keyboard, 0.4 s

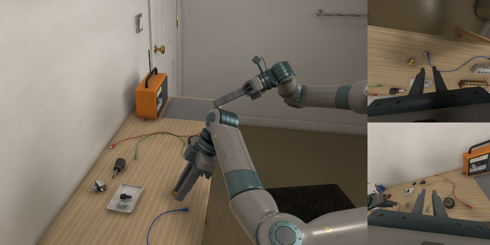R 126 488 1009, -90 42 -11, 12 49 86, 22. L -9 627 684, -44 90 -6, 12 0 -99, 25. Base. Camera 1559, 0 49 87, 100 -1 0

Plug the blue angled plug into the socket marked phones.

L> d1 f36 s4 e2
